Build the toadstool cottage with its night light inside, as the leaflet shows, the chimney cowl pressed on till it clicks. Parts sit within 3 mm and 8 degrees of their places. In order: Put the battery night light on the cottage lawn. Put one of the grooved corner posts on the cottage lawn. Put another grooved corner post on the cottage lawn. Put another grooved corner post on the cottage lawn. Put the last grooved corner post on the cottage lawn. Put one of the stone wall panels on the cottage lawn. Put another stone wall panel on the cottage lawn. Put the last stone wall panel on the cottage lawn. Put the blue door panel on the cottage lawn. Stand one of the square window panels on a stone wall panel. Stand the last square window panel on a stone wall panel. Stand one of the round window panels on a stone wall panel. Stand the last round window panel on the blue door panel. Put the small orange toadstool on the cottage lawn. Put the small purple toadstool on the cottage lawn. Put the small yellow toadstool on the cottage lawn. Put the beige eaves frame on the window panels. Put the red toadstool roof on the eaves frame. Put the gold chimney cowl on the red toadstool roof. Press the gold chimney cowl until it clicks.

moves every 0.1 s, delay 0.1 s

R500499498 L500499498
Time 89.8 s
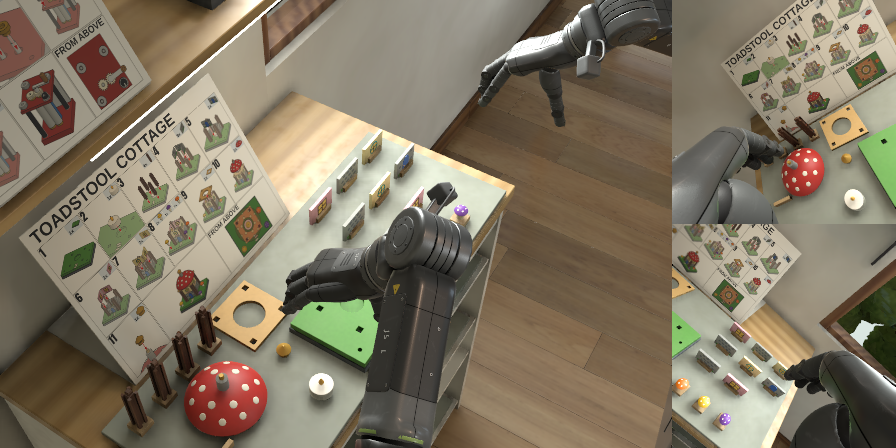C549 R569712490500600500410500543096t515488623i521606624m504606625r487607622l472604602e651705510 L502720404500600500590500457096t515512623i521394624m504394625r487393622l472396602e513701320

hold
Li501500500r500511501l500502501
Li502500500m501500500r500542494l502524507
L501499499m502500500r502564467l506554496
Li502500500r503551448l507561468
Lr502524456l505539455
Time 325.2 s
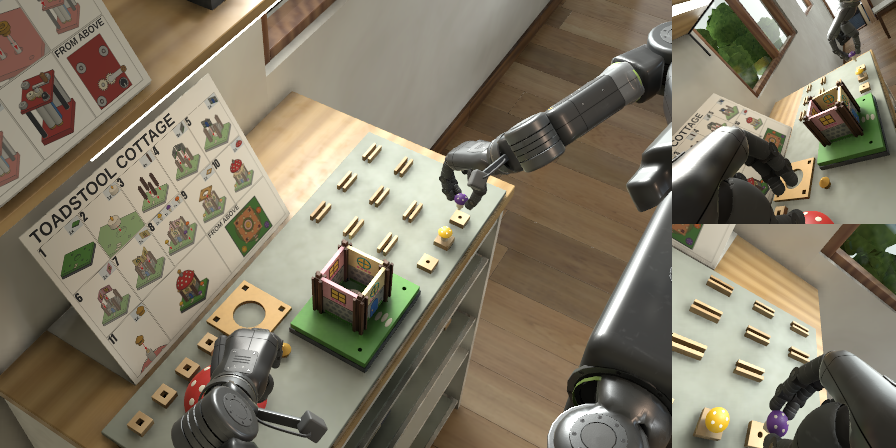C549 R551765492500600500434500575019t515529624i524563626m507563625r490540561l479539555e627713521 L476743394504595531488531406020t515471624i524436625m506435625r490459566l479461560e507709290

R467499452500501499500e425506492
R467503451500501500500e426510484
R468504452500501500500e430510478
R471506454500501500500e436505474
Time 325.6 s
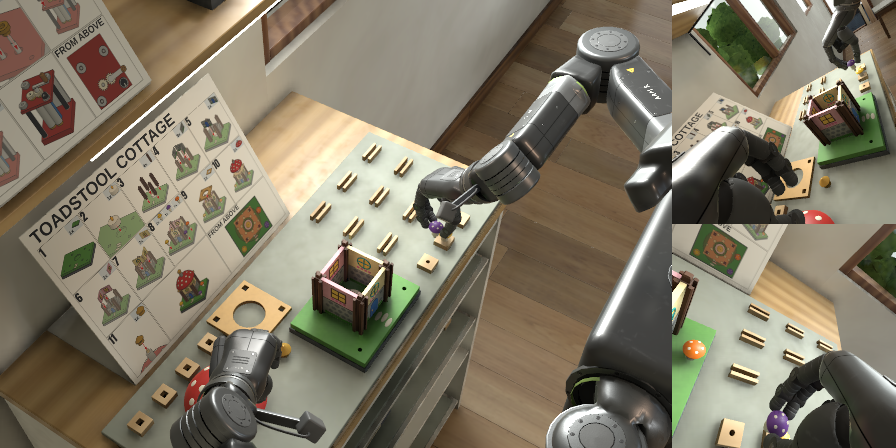C549 R537764472500600500435500576019t515529624i524563626m507563625r490541560l479540554e597716515 L476743394504595531488531406020t515471624i524436625m506435625r490459566l479461560e507709290

R474509458500501500500e444493473
R481510470500501501500e459485478
R490510484500501501500e478490487
R498509495499501500500e493499496
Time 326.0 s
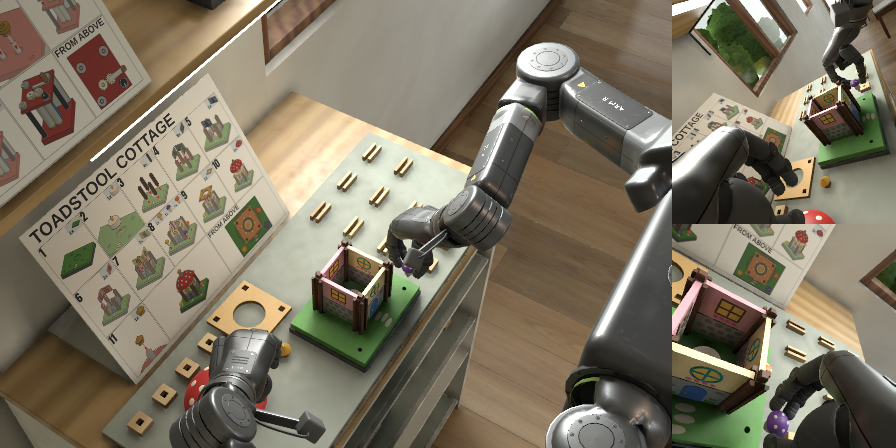C549 R527768457500600501436499577019t515529624i524563626m507563625r490541560l479540554e580713506 L476743393504595531488531406020t515471624i524436625m506435625r490459566l479461560e507710290

hold
Rt501506498r499501499l500500499
hold
hold
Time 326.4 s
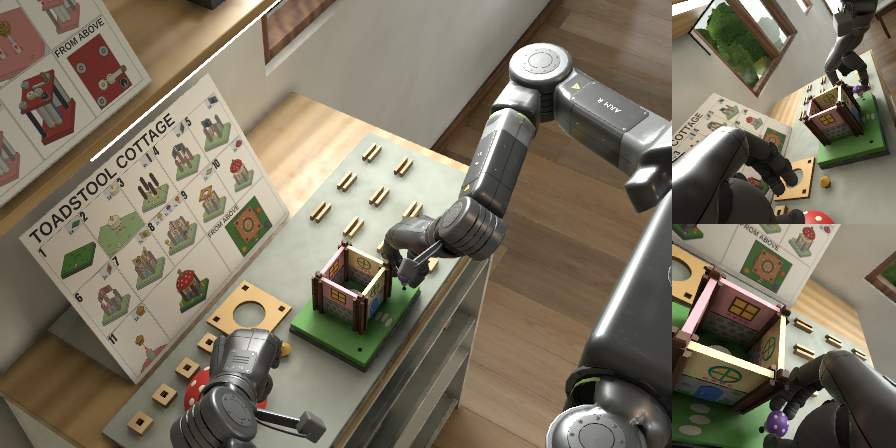C549 R527770456500600500436500577019t515529624i524563626m507564625r490541559l478540554e579713506 L476743394504595531488531406020t515471624i524436625m506435625r490459566l479461560e507709290

R501500501498500500500
R501501502495500499500
R501502503
R501503502498500500500
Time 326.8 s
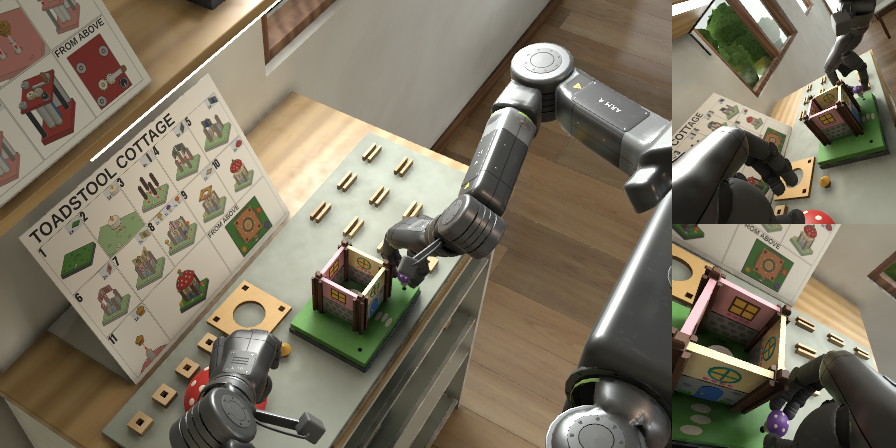C549 R527771456501600496437504577019t515529624i524563626m507564625r490542559l478540553e581714508 L476743393504595531488531406020t515471624i524436625m506435625r490459566l479461560e507709290

R501503500
R501503500
R501503500
R502505500
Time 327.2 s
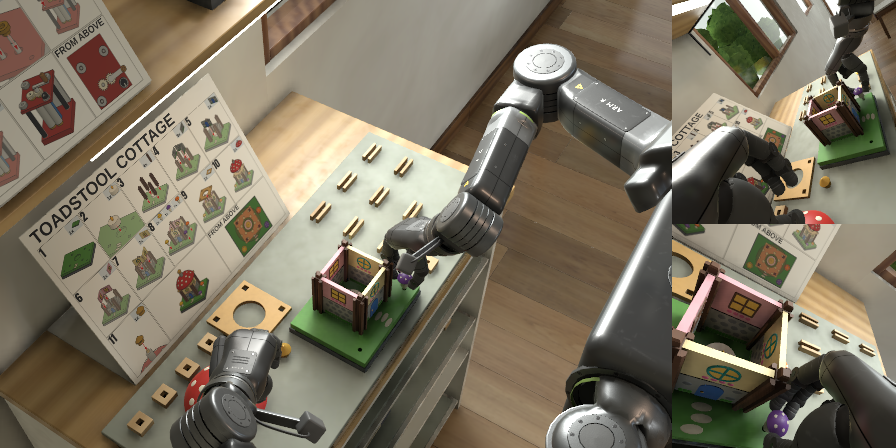C549 R527772456501600495437505577019t515529624i524563626m507564625r490542559l478540553e582715508 L476743393504595531488531406020t515471624i524436625m506435625r490459566l479461560e507709290

R502505500
R501505500
hold
Rt501505499i499497499
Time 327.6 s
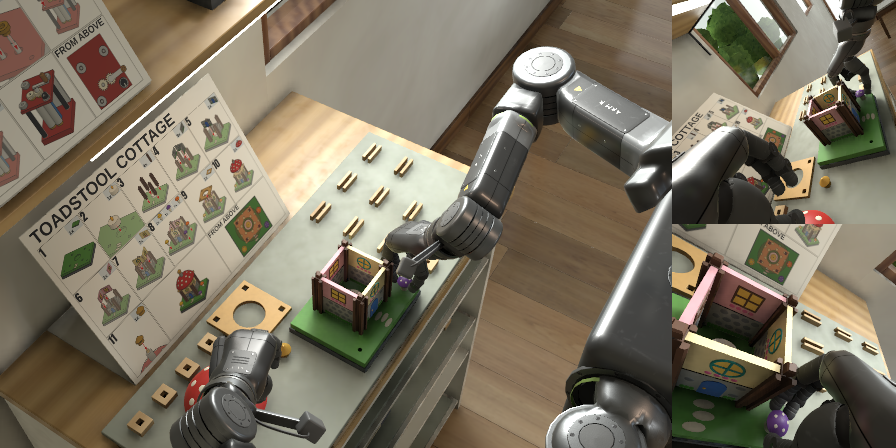C549 R527774456501600495437505577019t515529624i524563626m507563625r490542559l478540553e582716507 L476743393504595531488531406020t515471624i524436625m506435625r490459566l479461560e507709290

hold
hold
Rt501504499i500498499m500499499 Lt500504500i500497500m500497500
Rt500501500i500499500m500499500 Lt500506500i500494500m500494500
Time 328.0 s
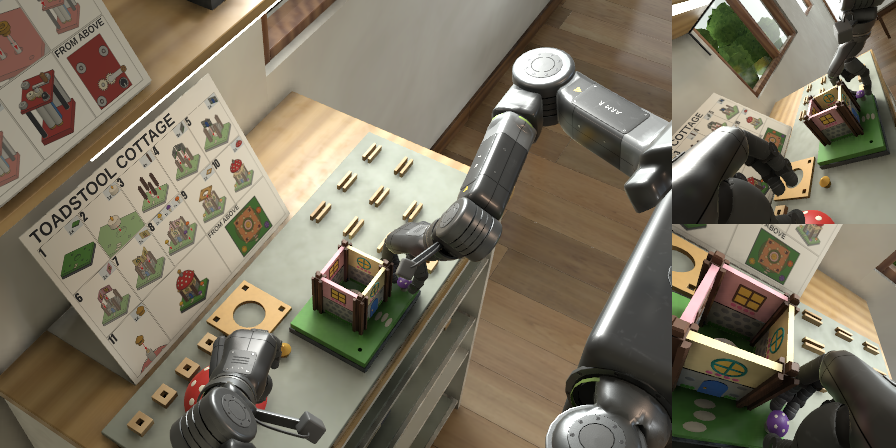C549 R527774456501600495437505577019t516529624i524563625m507563625r490542559l478540553e582716507 L476743393504595531488531406021t515471624i524436625m506435625r490459566l479461560e507709290

Rt500499500i500501500m500501500
Rt500499500i500502500m500502500
Rt500498500i500502500m500503500
Rt500498500i500503500m500503500
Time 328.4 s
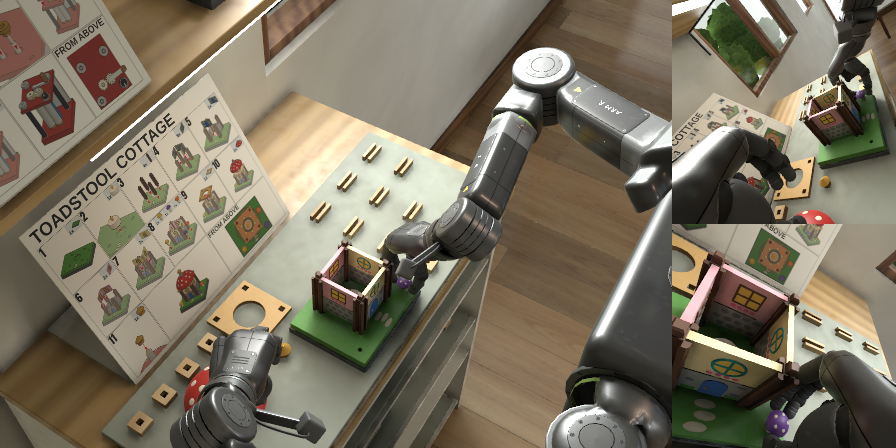C549 R527774456501600495437505577022t516527624i524565625m507565625r490542559l478540553e582716507 L476743393504595531488531406032t515476624i524430625m506430625r490459566l479461560e507709290

Rt500496500i500506500m500505500r500500501l500500501
Ri500505500r500499504l500499503
Rr500499505l501499504
Rr500499505l501499504
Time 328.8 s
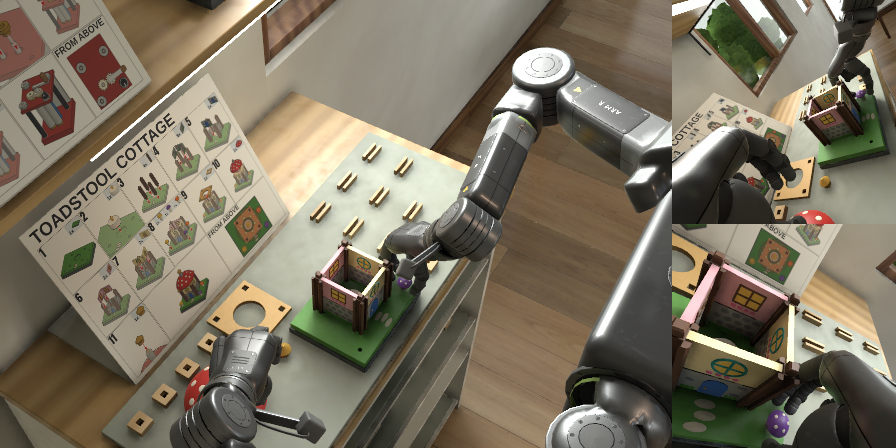C549 R527774456501600495437505577031t515524624i524570625m507570625r490541562l478539556e582716507 L476743393504595531488531406032t515477624i524430625m506429625r490459566l479461560e507709290

R502497501 L503497502499500500500
R502490501500499500500r500500502l500500502 L508491509498497500500
R502483502500496501500 L515486518497495500500
R504482507500491503500 L525490531496494500500
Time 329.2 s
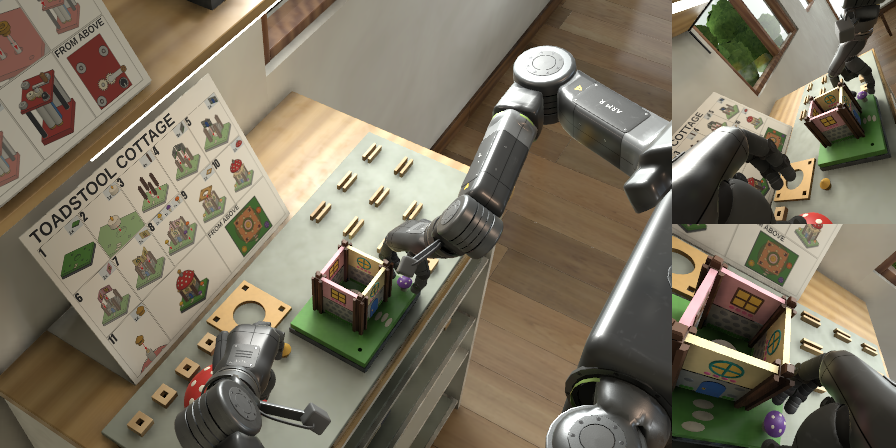C549 R527771456501600495435504576032t515524624i524571625m507570625r490540565l478539559e582714508 L478741397503596529491529405032t515477624i524430625m506429625r490459566l479461560e505709291

R509485514501485504500 L532499540496494500500e483494521
R515486524501482505500 L536506545496494500500
R520484532501481505500e562485526 L537508545497494500500
R524483538501482505500e575487523 L536509545497494499500
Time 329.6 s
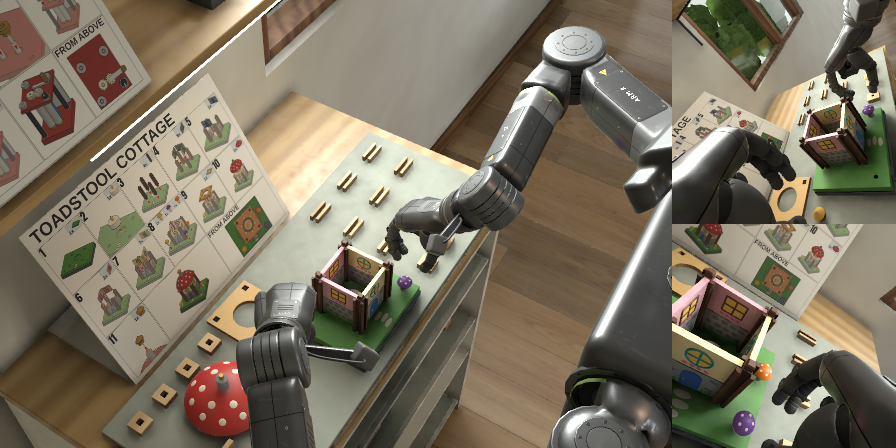C549 R532765465496600496419499559032t515524624i524571625m507570625r490541566l478539559e600710517 L491742414501597524499524403032t515477624i524430625m506429625r490459566l479461560e497707302

R525484540501483505500e581490516 L536510544497493499500
R524486538500483505500e582492508 L535510544496493500500
R522488535500482505500 L535510544496493500500
R520488533501481505500 L535509543497494500500
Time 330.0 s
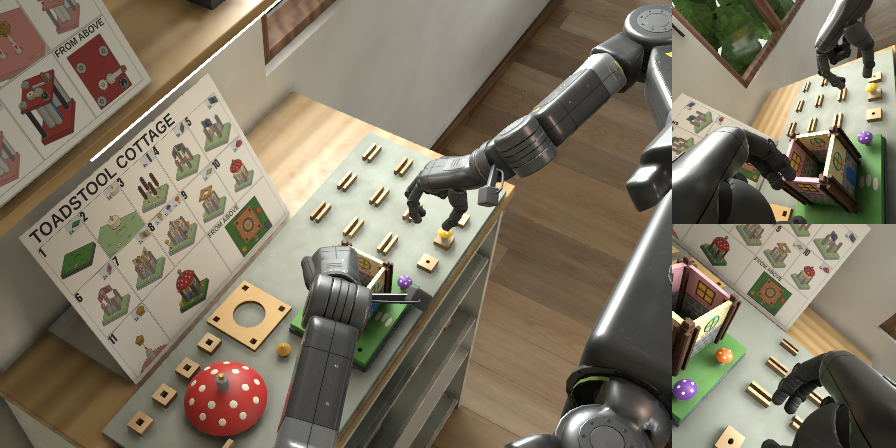C549 R541760481490599495407493537032t515524624i524571625m507570625r490541566l478539559e632706521 L506747432500598518508518402032t515477624i524430625m506429625r490459566l479461560e488706323

R520488533501481505500 L535511543497494499500
R520488532501481505500 L534510543497493499500
R520487533501481505500 L535511544497493500500
R519487533501482506500 L534510543497493500500e507503569
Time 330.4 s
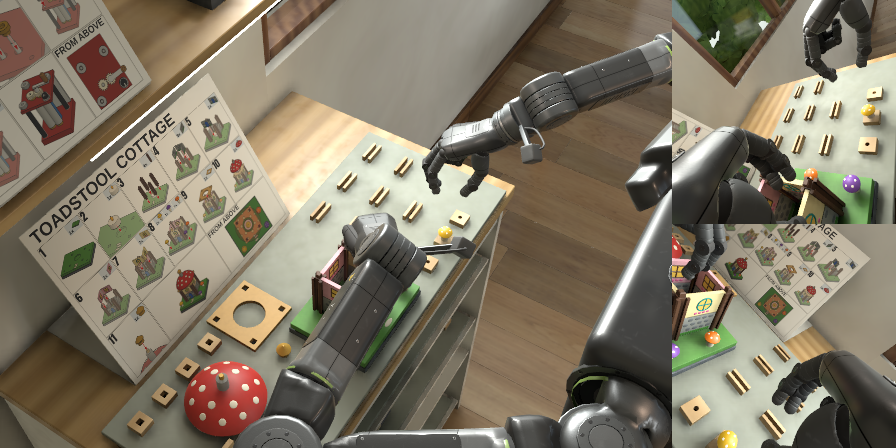C549 R549755495485599493402486511032t515524624i524571625m507570625r490541566l478539559e656706516 L520752450500599513517513402032t515477624i524430625m506429625r490459566l479461560e485709350

R519488533501482506500 L534510542496494500500e511501565
R519488533502481505500 L533510542496494500500e517502564
R519488532502481505500 L534511542497494500500e523504563
R519488532501481505500 L533513542497494500500e527506559
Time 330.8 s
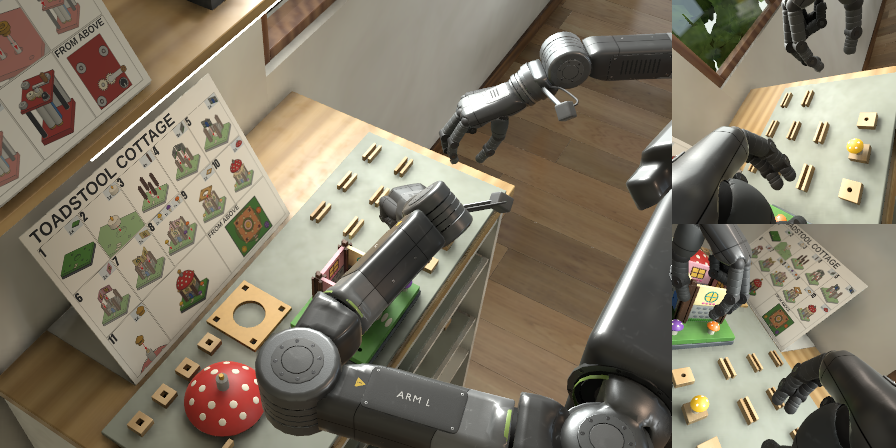C549 R557750509479597491404478485032t515524624i524571625m507570625r490541566l478539559e666707511 L534756468499600507526507404032t515477624i524430625m506429625r490459566l479461560e492710377

R519488532501481505500 L532516540497494499500e530508553
R519487532501480505500 L527521534497494499500e530511545
R518487531501481505500 L521525526497494500500e527513535
R516489527501483505500 L513529516498494500500e521521523
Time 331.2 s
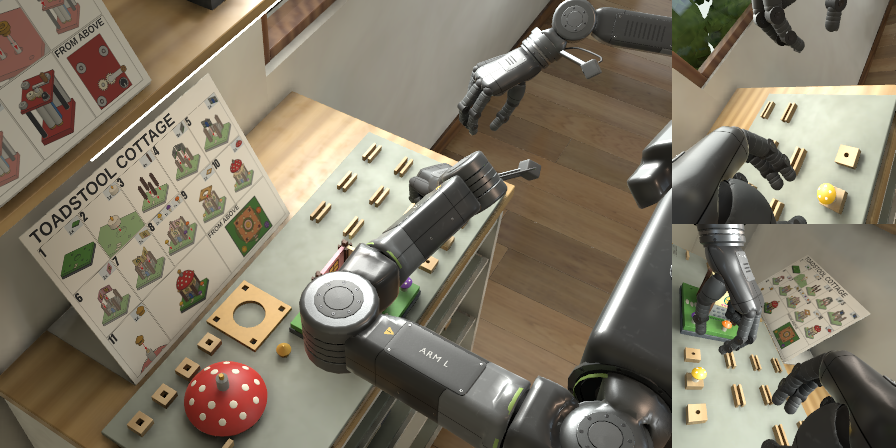C549 R565746523475596485413472460032t515524624i524571625m507570625r490541566l478539559e666707511 L545765483500600502534502406032t515477624i524430625m506429625r490459566l479461560e503714396

R513490522502486504500 L507530508498495500500e516530512
R507494511501491502500 L502528502e510529504
R502497503 L501522499e507525500
L500511499e504515499
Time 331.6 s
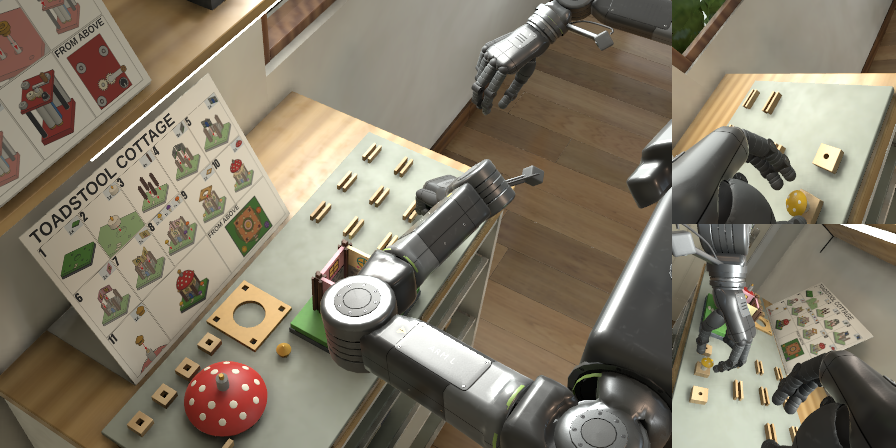C549 R568743529474595483420468449032t515524624i524571625m507570625r490541566l478539559e664706513 L547777485500600500538500408032t515477624i524430625m506429625r490459566l479461560e507725399

L500503499
L500499499
hold
hold
hold
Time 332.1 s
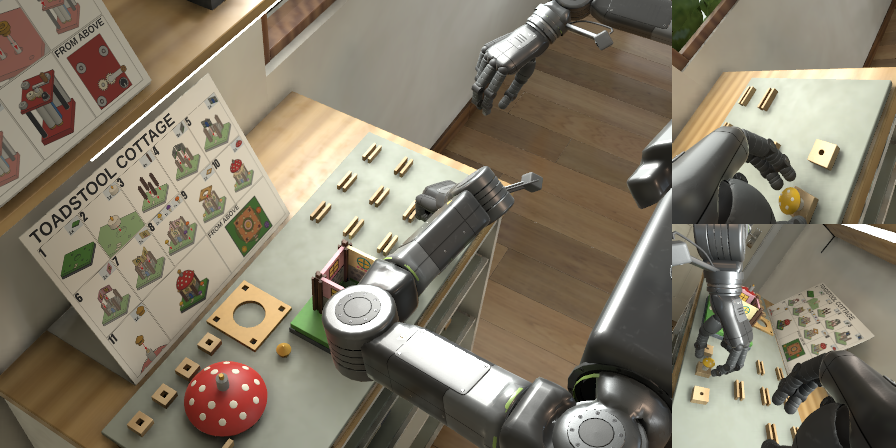C549 R568743529474595483420469449032t515524624i524571625m507570625r490541566l478539559e664706513 L547777485500600500538500408032t515477624i524430625m506429625r490459566l479461560e508727398

R499498498 L499499498
R499498497 L498498498
hold
hold
hold
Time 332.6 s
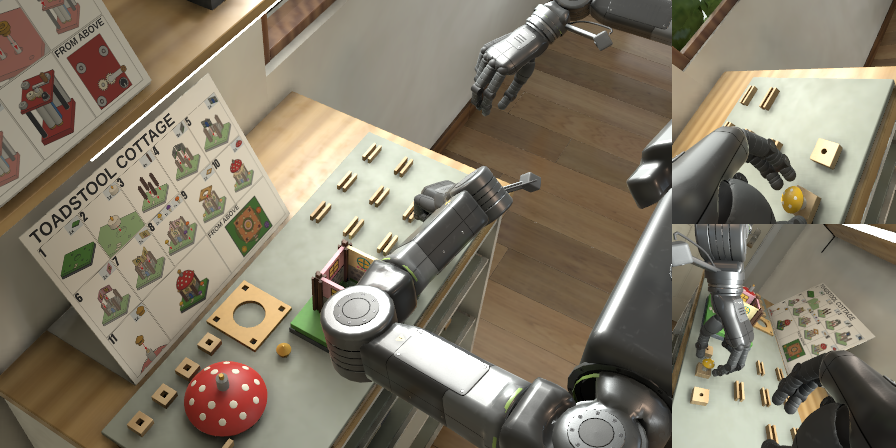C549 R568743528474595483420469449032t515524624i524571625m507570625r490541566l478539559e664706513 L546777485500600500538500408032t515477624i524430625m506430625r490459566l479461560e507726398

Lt500496500i500503500m500503500
Lt500494500i500504500m500505500
Li500504500
Lt500495500i500504500m500505500
Li500504500m500504500
Lt500500499i499500500m501500500
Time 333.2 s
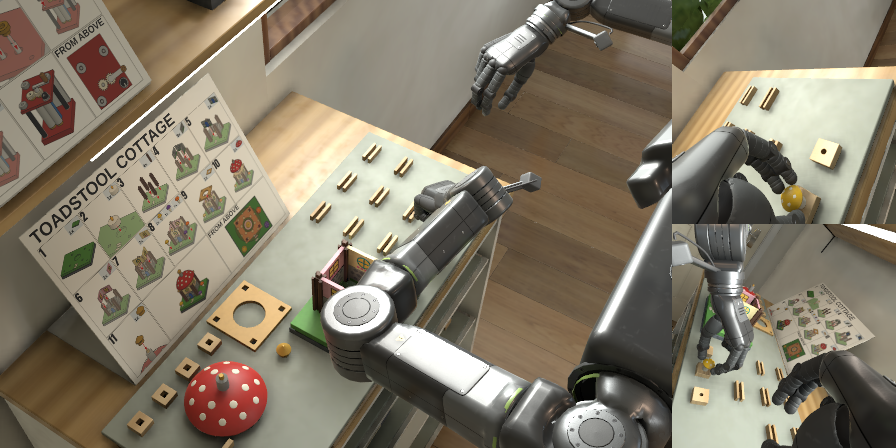C549 R568743528474595483420469449032t515524624i524571625m507570625r490541566l478539559e664706513 L546777485500600500538500408021t515471625i524434625m506435625r490459566l479461560e508726398

Lt500495498i499501499m500501499r500500499l500500499
Lr500500497l501500497
L500498499i500502499
L500490499i500503500r500500497
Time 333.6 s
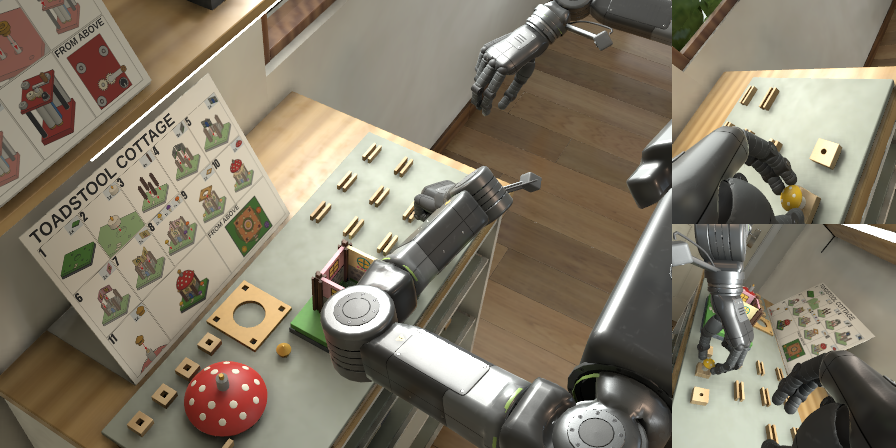C549 R568743528474595483420469449032t515524624i524571625m507570625r490541566l478539559e664706513 L546777485500600500538500408020t515470624i523434625m506435625r490459564l479461558e507726398

L500480498m500502500r500500497l500500498
L499469497l500500498
L496462493500498500500m500502499r500499498l500499498
L488462482500492500500e489479493
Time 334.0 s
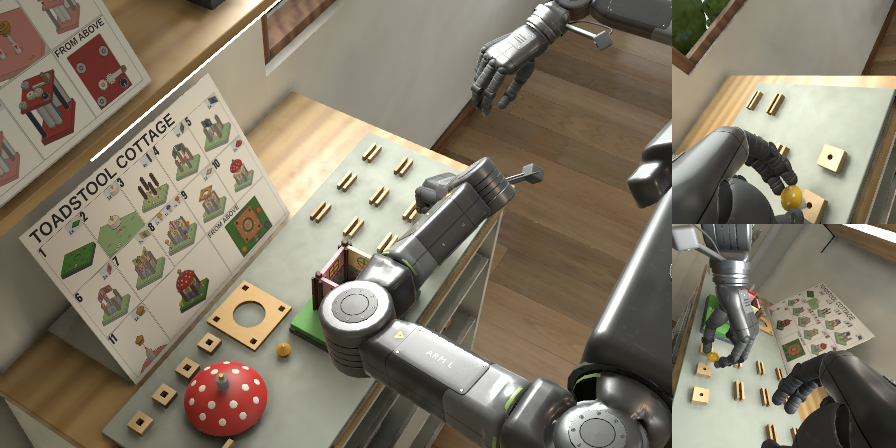C549 R568743528474595483420469449032t515524624i524571625m507570625r490541566l478539559e664706513 L546768485500600500538500408019t515469624i524435625m506436625r490460561l479461555e506721398

L481467469500486500500e484482485
L474472460500482500500t500498500r500499499l500499499e481485479
L472477456500480500500e482489477
L472481458500481500500t500504501i500499500m500498501r500501506l500501505e484491477
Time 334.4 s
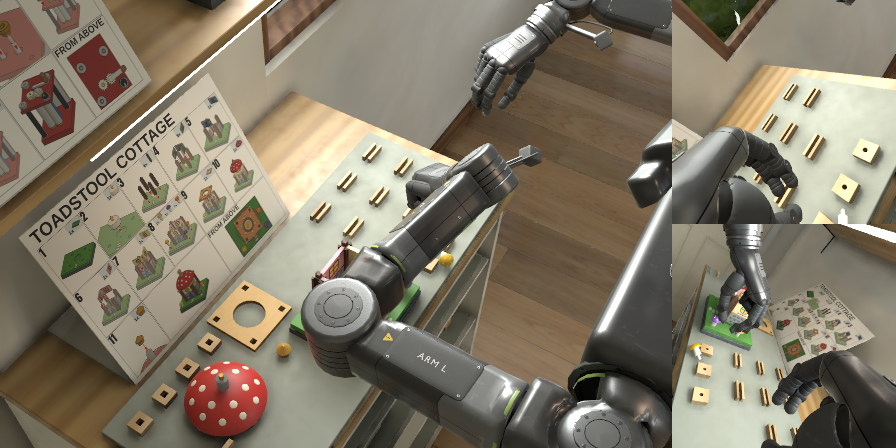C549 R568743528474595483420469449032t515524624i524571625m507570625r490541566l478539559e664706513 L538756472500600501556501417014t515466623i523437625m506437624r490458559l479459554e498715389

L483489473499488500500t500499500i500502500m500501500r500501505l500502505
L493496489499495500500t500502501i500501500m500501501r500501506l500501505
Lt500499500m500501500r500500501l500500501
L500499500t500502501m500499501r500500501l500500501
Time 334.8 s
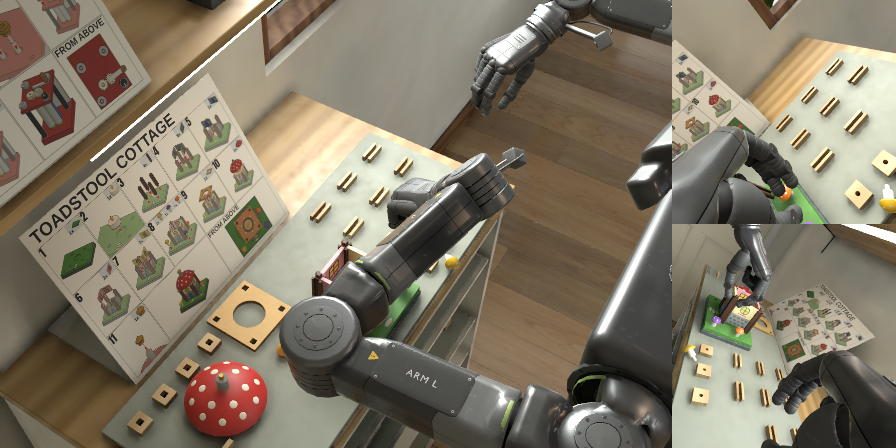C549 R568743528474595483420469449032t515524624i524571625m507570625r490541566l478539559e664706513 L532752463500600501567500426014t515467624i523438625m506438625r490459565l478461559e496714385

L500499499t500499500m500501500
Lt500496499i500502499m500502499r500500498l501500498
L501500497501502501500t500506500i500494500m500495500r500500501l501500500
L505501496502506504500t500508501
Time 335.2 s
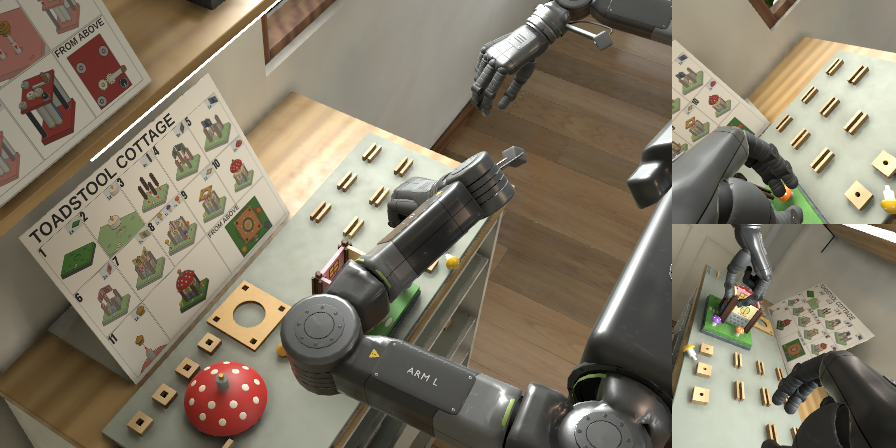C549 R568743528474595483420469449032t515524624i524571625m507570625r490541566l478539559e664706513 L532752463500600500567500426012t515465623i523439624m506439624r490459565l479461558e496714385

L509503495502510507500m500494501
L512505494503513510500
L513506493504515511500
L513506493504516511500
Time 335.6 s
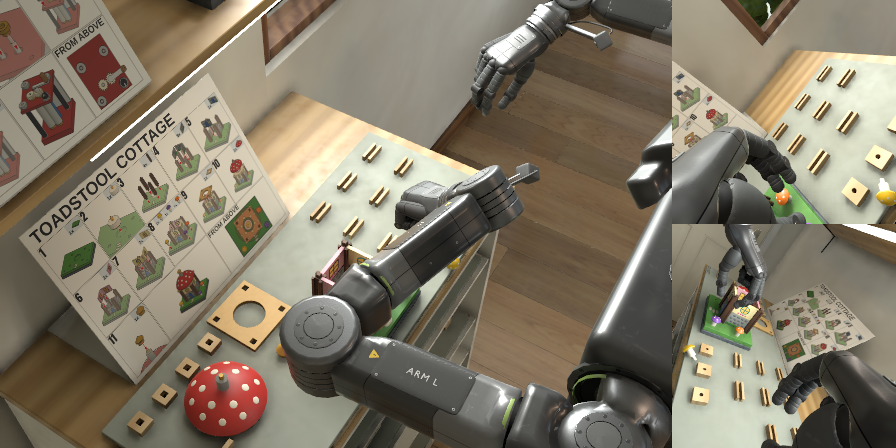C549 R568743528474595483420469449032t515524624i524571625m507570625r490541566l478539559e664706513 L536754462489599505555510417027t515474625i523432625m506432625r490459566l479461559e495714384

L512506493503515511500
L512506493503516511500
R500499499 L511506494504516511500
L510506494504516510500e498495497
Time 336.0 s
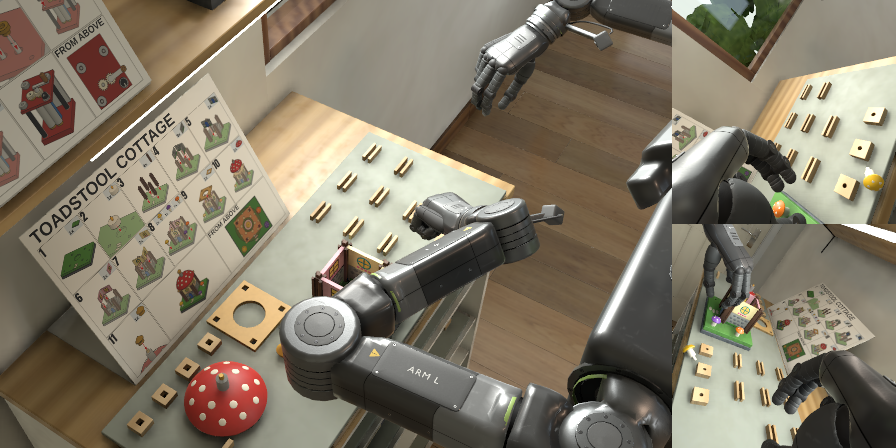C549 R568743528474595483420469449032t515524624i524571625m507570625r490541566l478539559e664706513 L540756460475596513532521408027t515474625i523432625m506432625r490459566l479461559e495713383

L510507494504515510500
L509506494504515511500
L509507495504515511500
L508507495503516511500
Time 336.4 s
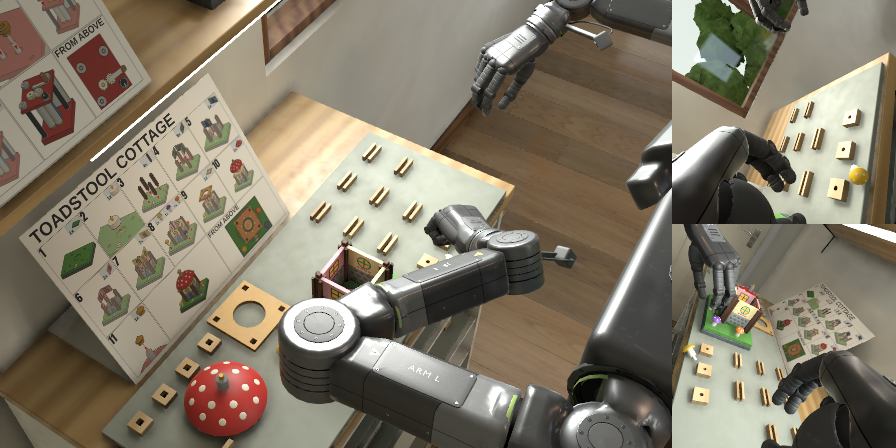C549 R568743528474595483420469449032t515524624i524571625m507570625r490541566l478539559e664706513 L544759458465590525507530405027t515474625i523432625m506432625r490459566l479461559e494712382

L507507495503516511500
L507506495504516511500
L506507496504515511500e497496496
L506507496504515510500e498495496
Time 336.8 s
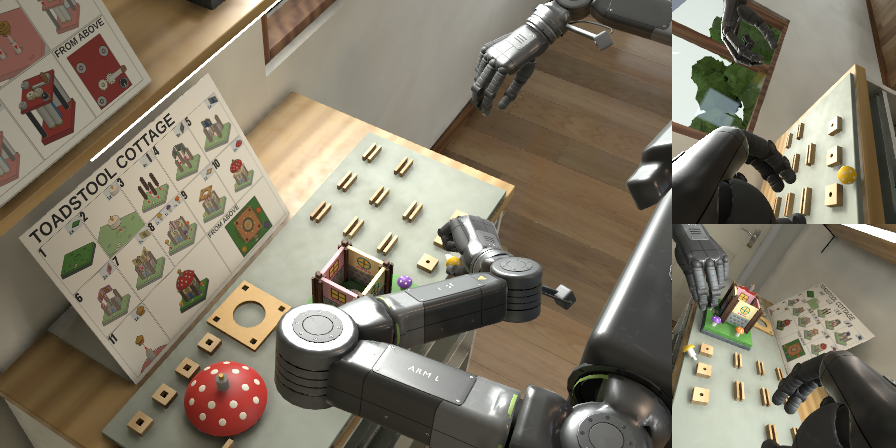C549 R568743528474595483420469449032t515524624i524571625m507570625r490541566l478539559e664706513 L547762457458582538481533408027t515474625i523432625m506432625r490459566l479461559e493711380

L505507496504516511500
L504507496504516511500
L504507497503515511500
L503507498503515511500
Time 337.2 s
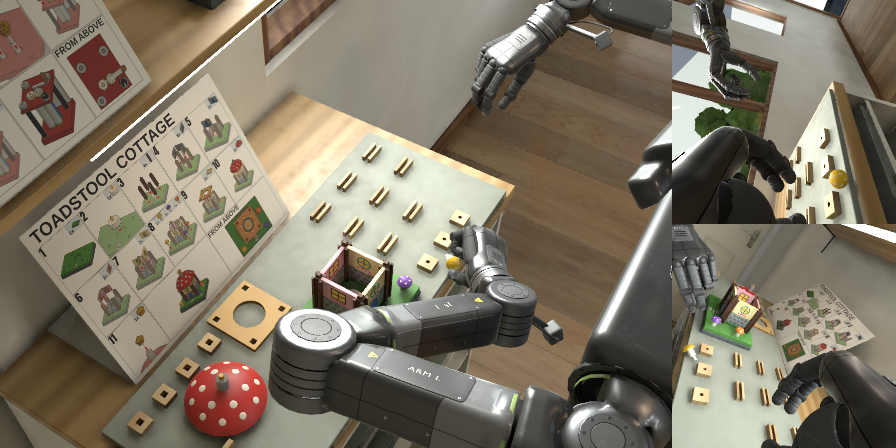C549 R568743528474595483420469449032t515524624i524571625m507570625r490541566l478539559e664706513 L549764457456573552456533416027t515474625i523432625m506432625r490459566l479461559e492710377

L503507498504516511500
L502508498504516510500e498496494
L502509498504515510500
L502510499504515511500
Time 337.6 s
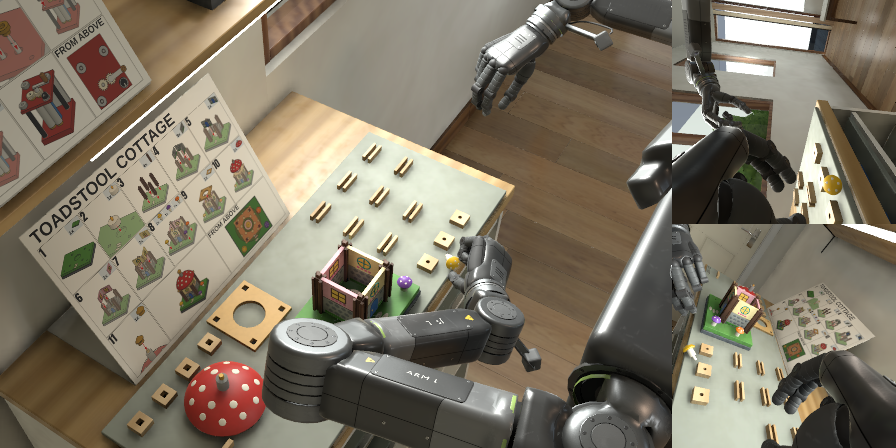C549 R568743528474595483420469449032t515524624i524571625m507570625r490541566l478539559e664706513 L550768457458563565434528430027t515474625i523432625m506432625r490459566l479461559e490709374

L502511500503515511500
L501511501503516511500
L501510501504516511500
L500510501504516511500e499500497
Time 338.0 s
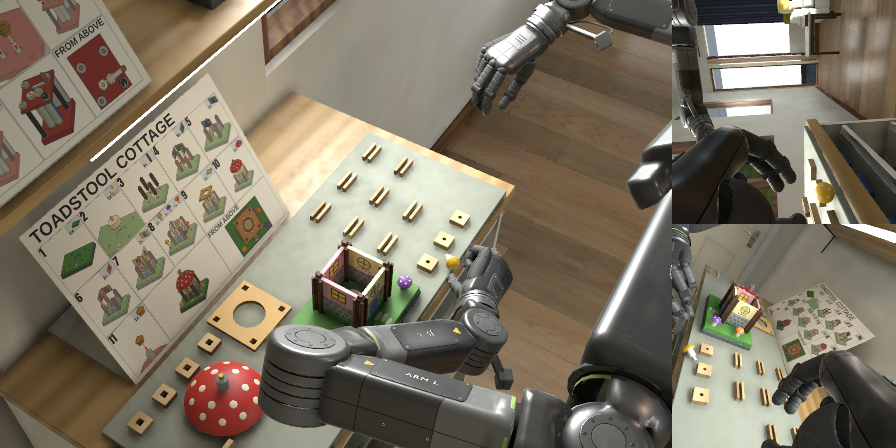C549 R568743528474595483420469449032t515524624i524571625m507570625r490541566l478539559e664706513 L551772458464553577417519448027t515474625i523432625m506432625r490459566l479461559e490710372

L500510502503515510500
L500509503502512508500
L499508505502508506500
L498509508
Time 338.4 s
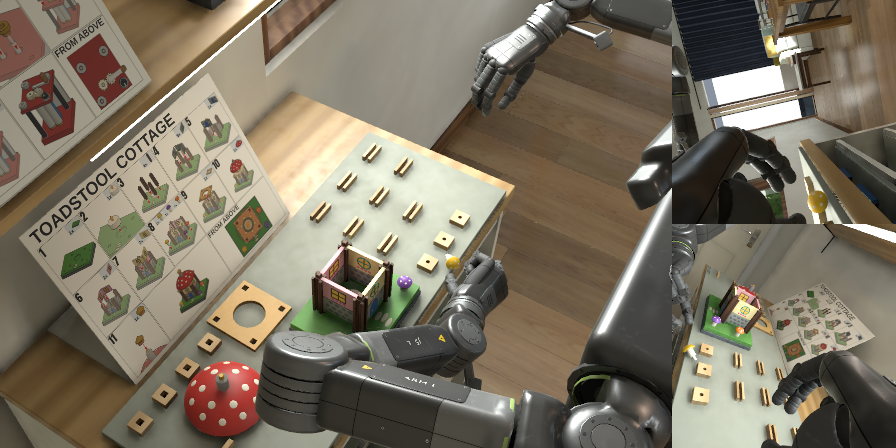C549 R568743528474595483420469449032t515524624i524571625m507570625r490541566l478539559e664706513 L552776460473546585407509465027t515474625i523432625m506432625r490459566l479461559e489711371

L498510512
L497509514
L496506512
hold
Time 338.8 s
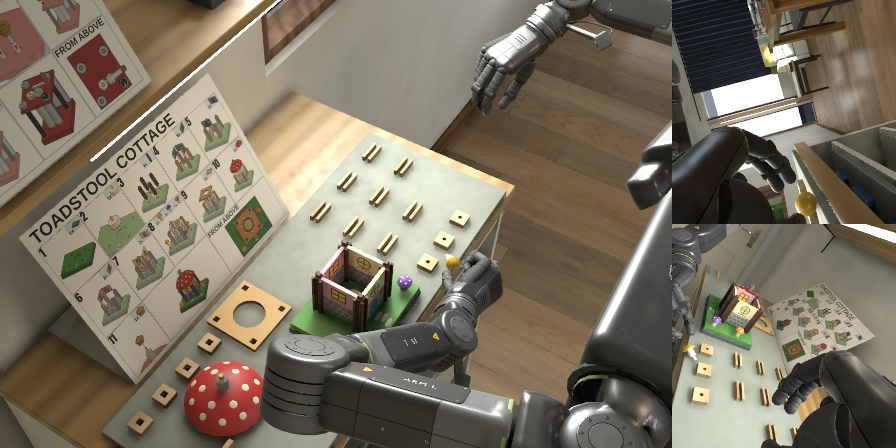C549 R568743528474595483420469449032t515524624i524571625m507570625r490541566l478539559e664706513 L550780465474545585406508467027t515474625i523432625m506432625r490459566l479461559e491715374

L499500501
hold
hold
L501500501
L501501504
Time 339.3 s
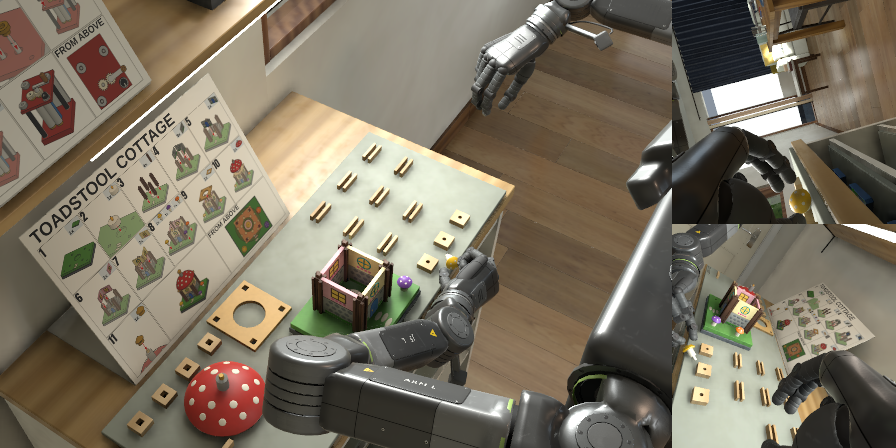C549 R568743528474595483420469449032t515524624i524571625m507570625r490541566l478539559e664706513 L550780466474545585406508467027t515474625i523432625m506432625r490459566l479461559e491716374

L500502505
L498503505
L497503504
L498502504500501500500
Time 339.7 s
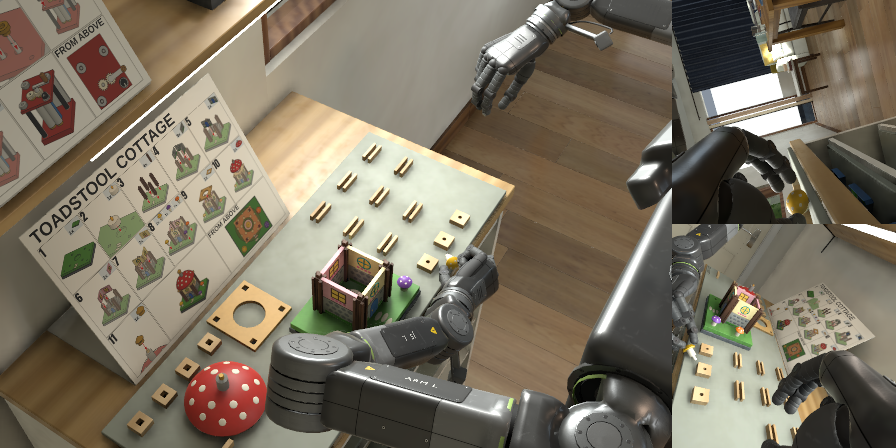C549 R568743528474595483420469449032t515524624i524571625m507570625r490541566l478539559e664706513 L550782468474545585406508467027t515474625i523432625m506432625r490459566l479461559e491717375

L498501504e502500504
L499501503e502500505
L499501502e502500504
L499501501
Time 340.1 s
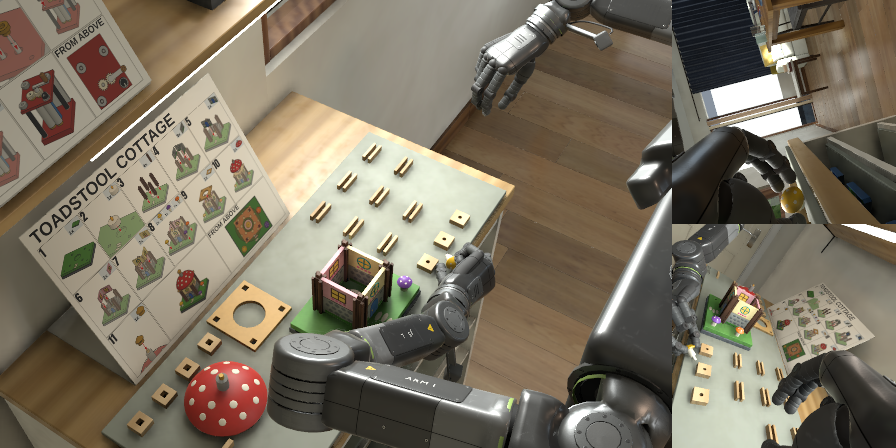C549 R568743528474595483420469449032t515524624i524571625m507570625r490541566l478539559e664706513 L549783470474545586406508468027t515474625i523432625m506432625r490459566l479461559e492718376

hold
hold
hold
L500499500t500495500i500501501m500503500
Lt500494500i500503501m500505500
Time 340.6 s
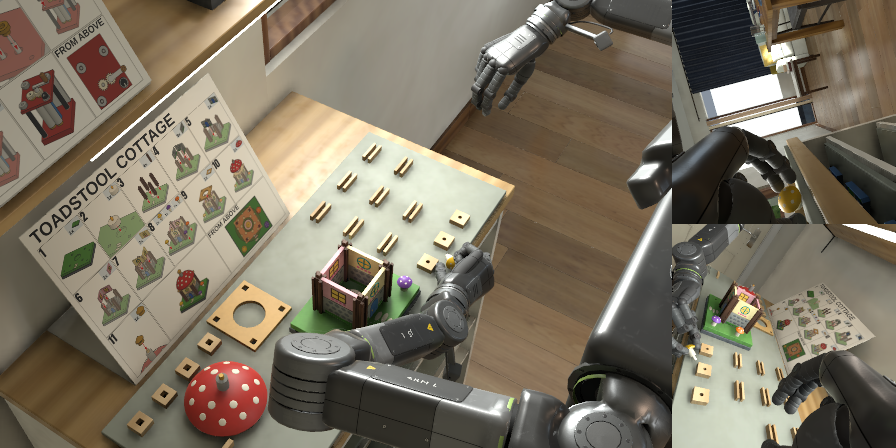C549 R568743528474595483420469449032t515524624i524571625m507570625r490541566l478539559e664706513 L549783471474545586406508468026t515473625i523432625m506432625r490459566l479461559e492718376

L500500501i500504500m500505500
Lt500497499i500502499m500501499e500506498
Lt500493498i500503499m500502499r500500498l500500499
Lt500492498i500504499m500503499r500500497l500500497
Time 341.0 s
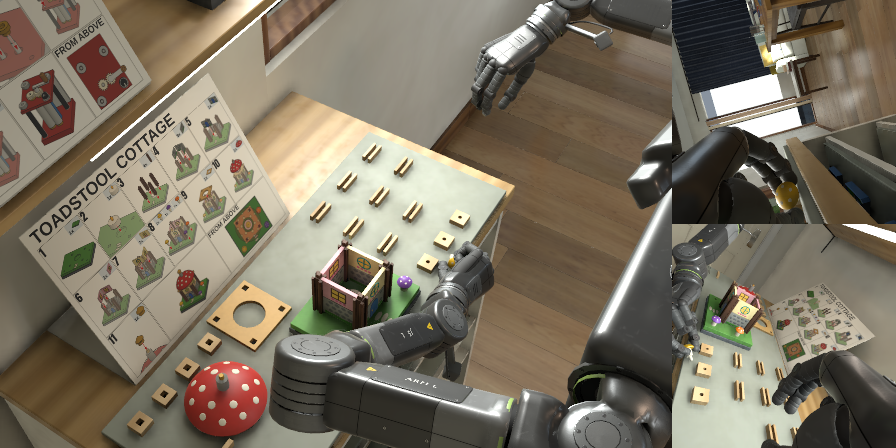C549 R568743528474595483420469449032t515524624i524571625m507570625r490541566l478539559e664706513 L549783471474545586406507468016t515467624i523435625m506436625r490459566l479461559e492720375

hold
Lr499500497
Lr499500497l500500498
Lt500501500l500499498
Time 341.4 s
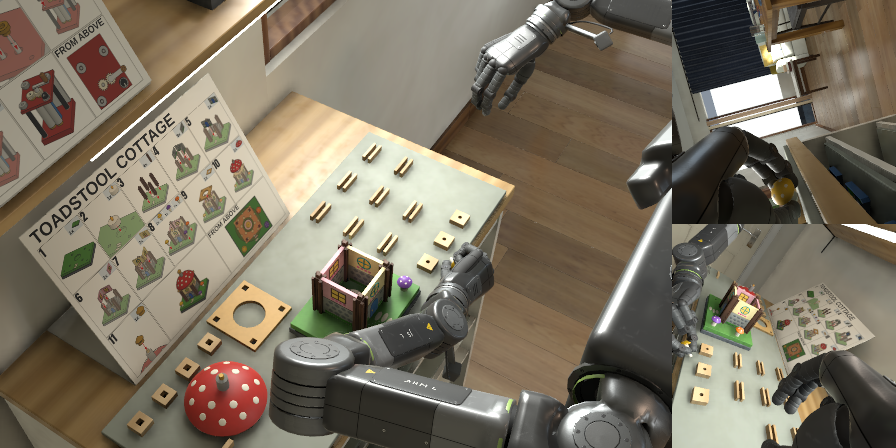C549 R568743528474595483420469449032t515524624i524571625m507570625r490541566l478539559e664706513 L549783471474545586406508468009t515462623i524438625m506439624r490460562l479461556e492719375

Lr500499498
hold
L500498499
L499493500
L498487500500499499500
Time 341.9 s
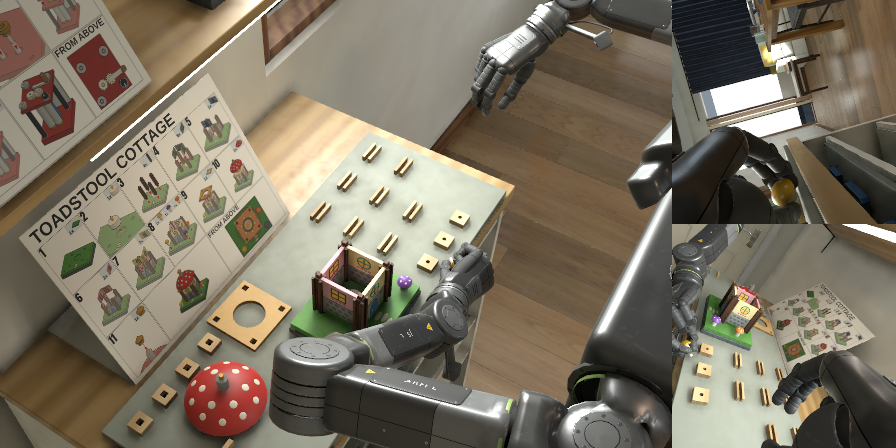C549 R568743528474595483420469449032t515524624i524571625m507570625r490541566l478539559e664706513 L549783471474545586406508468010t515464623i523439625m506439624r490459560l479460555e492719375

L496484500500497498500
L496483500500495497500
L495480500500491494500
L494477499501487491500e499487501
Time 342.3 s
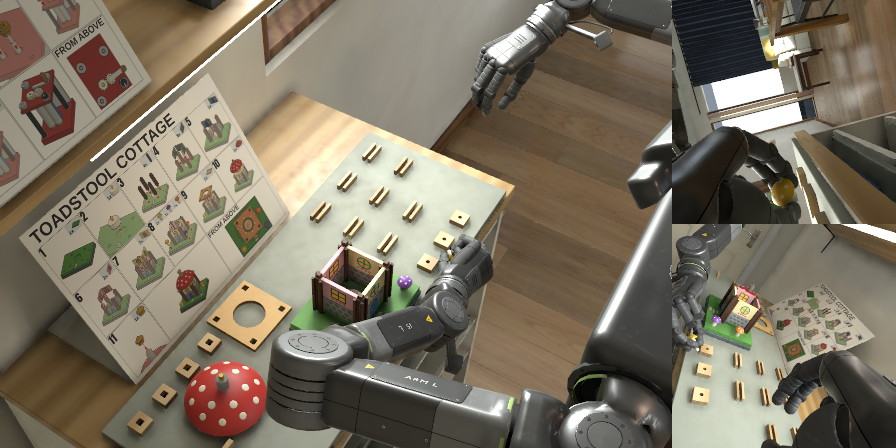C549 R568743528474595483420469449032t515524624i524571625m507570625r490541566l478539559e664706513 L548777472472546584408511463010t515464623i523439625m506439624r490459560l479460555e491714375

L493476498501485489500e499489500
L492476498500484489500e499490500
L492477497500484489500e499491500
L491478495500484489500e499494498
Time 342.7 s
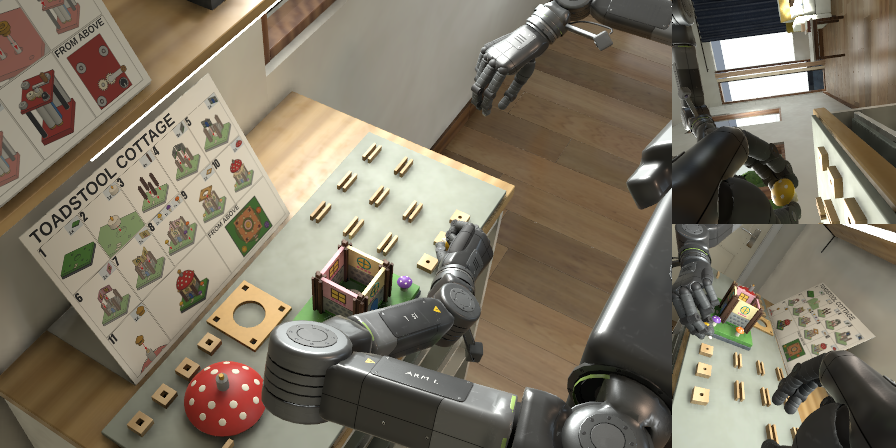C549 R568743528474595483420469449032t515524624i524571625m507570625r490541566l478539559e664706513 L544767471462551577420524445010t515464623i523439625m506439624r490459560l479460555e491709375

L491480493501484489500e499495498
L491482492501484489500
L490483491500484489500
L489484490500484489500
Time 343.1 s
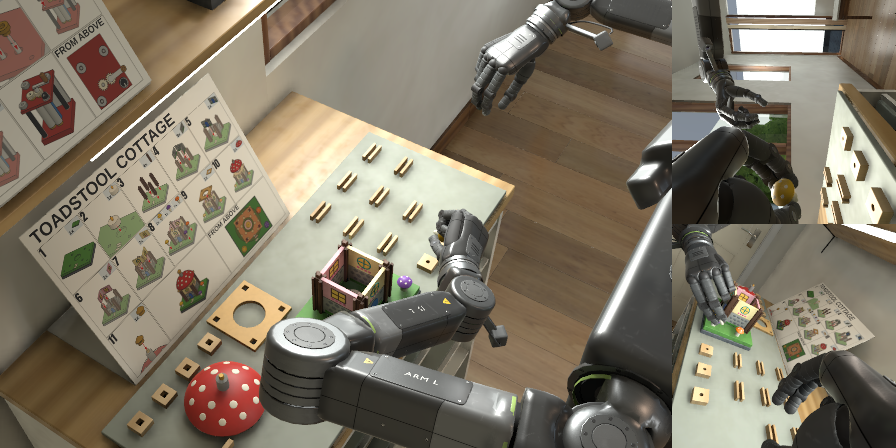C549 R568743528474595483420469449032t515524624i524571625m507570625r490541566l478539559e664706513 L540760468454557568440536429010t515464623i523439625m506439624r490459560l479460555e490708373

L489485488500484489500
L489486486500485489500e499499496
L488487485500485489500e498500494
L487488484500484489500e499502495
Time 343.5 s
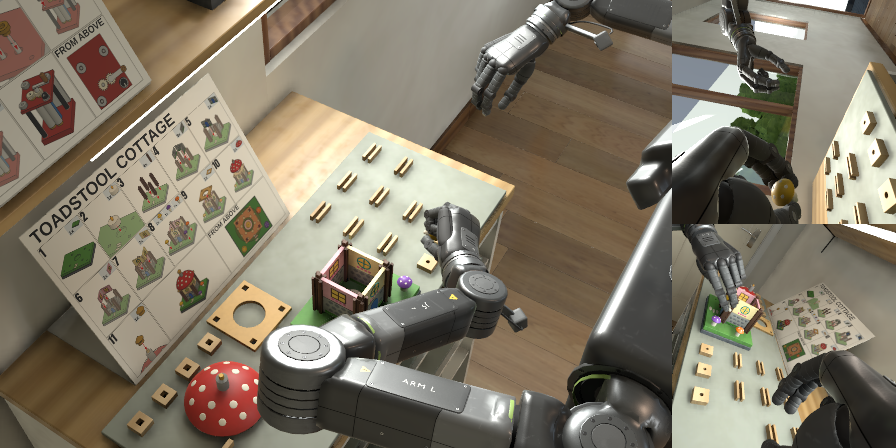C549 R568743528474595483420469449032t515524624i524571625m507570625r490541566l478539559e664706513 L536754463450565557463543418010t515464623i523439625m506439624r490459560l479460555e489708370

L487490482500484489500e498504493
L486491482500484490500e498503494
L485492481500484490500e498503493
L486493480500484489500e498504492
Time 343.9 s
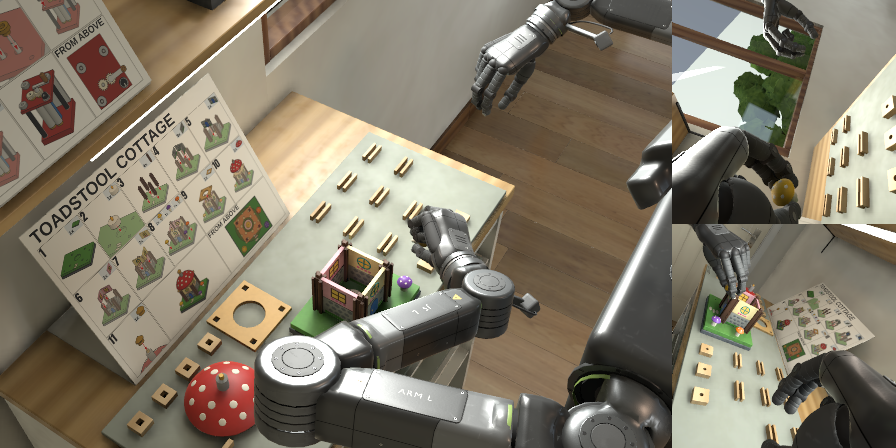C549 R568743528474595483420469449032t515524624i524571625m507570625r490541566l478539559e664706513 L530751456449573546489547412010t515464623i523439625m506439624r490459560l479460555e488710366

L486492480501484489500e498502492
L485492481500484489500
L485492481500484489500
L485492480500484489500t500499500
